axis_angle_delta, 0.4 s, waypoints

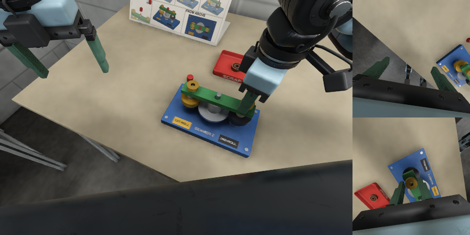R 388 -193 121, -1 -1 -100, -72 70 0, 35. L 469 165 186, 0 0 -100, 0 -100 0, 110. Camera 201 -8 409, 50 -6 -86, -13 -99 0

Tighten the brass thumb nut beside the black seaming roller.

right position: 0.0 0.0 0.0; rotation: 0.00 0.00 1.00 6.0; gripper: 1.8
left position: 0.0 0.0 0.0
